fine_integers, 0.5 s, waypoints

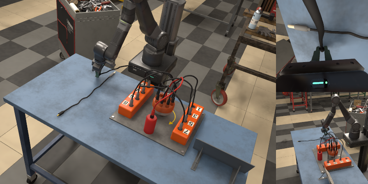R 389 -223 27, -17 -16 -97, 97 17 -20, 15. Base. Camera 1569 529 1028, -73 -29 -62, -46 88 14
38862,-22265,2661,-19743,-23772,3658,1466,0,0,0

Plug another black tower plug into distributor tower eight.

38785,-22016,6296,-20088,-23551,3565,0,-2,-6,0
